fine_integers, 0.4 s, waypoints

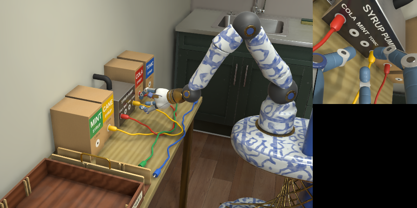R 615 57 110, 85 -28 -45, -6 -90 44, 31, tips 0 -24 147, 20 12 146, -20 12 146. Camera 213 1365 838, 23 -85 -47, -96 -27 2
61460,5681,11022,23529,2355,13341,3108,0,-2404,14683,1996,1166,14631,-2032,1173,14631

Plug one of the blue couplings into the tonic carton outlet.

54529,-2853,12192,22393,-3349,10564,3173,0,-2388,14687,2039,1112,14665,-2112,1142,14628
